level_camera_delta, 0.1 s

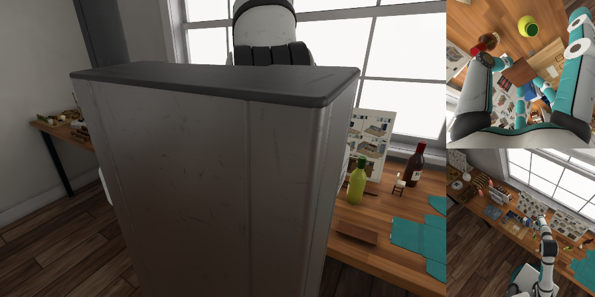R 69 362 935, -5 100 -1, -79 -3 61, 52, tips 0 -34 147, 102 -33 138, 19 27 147, -20 27 147, -102 -33 138. Base. Camera 614, -3 45 89, 100 6 0

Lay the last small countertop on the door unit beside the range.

R500500500500500500485t500505499i501499499m499496499r501498499l500500500 B496510500
